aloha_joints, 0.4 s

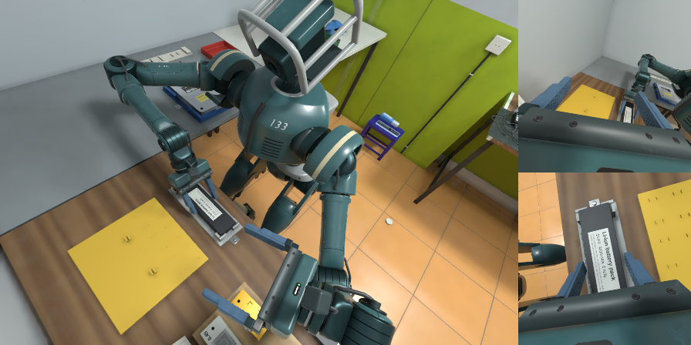R joints 90 38 -94 127 -90 53 -3, 329 11 34, -2 56 -83, 100 2 -1, 67. L joints 49 35 13 100 -72 96 -25, 453 252 305, 28 -95 -16, -96 -29 2, 110. Torso joints 256. Base. Camera 566 331 715, -52 -34 -78, -70 70 16
[0.860, 0.616, 0.225, 1.739, -1.256, 1.675, -0.432, 1.00, 1.565, 0.668, -1.633, 2.211, -1.565, 0.923, -0.061, 0.61, 0.256, 0.000, 0.000, 0.000]

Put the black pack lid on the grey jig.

[0.860, 0.617, 0.226, 1.740, -1.255, 1.675, -0.433, 1.00, 1.572, 0.666, -1.623, 2.207, -1.542, 0.933, -0.071, 0.73, 0.256, 0.000, 0.000, 0.000]
